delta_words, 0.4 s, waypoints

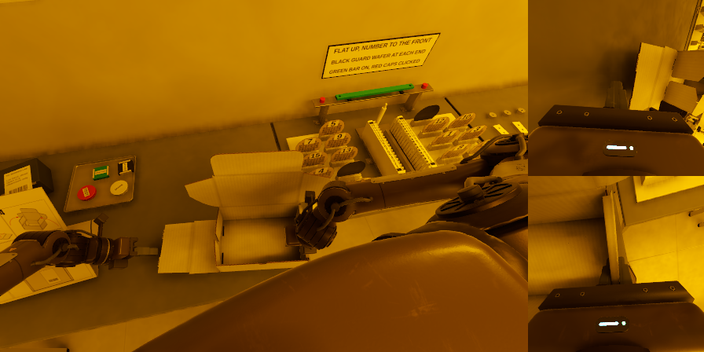R 108 713 256, -1 97 24, 100 0 6, 9. L -326 759 233, 62 75 21, 76 -65 5, 0. Base. Camera 787, 0 83 55, 100 0 0

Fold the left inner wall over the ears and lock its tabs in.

R up 1 tipaway 0 close 9 L right 37 up 12 away 3 tipaway 1 tipleft 1 open 1 B500500500
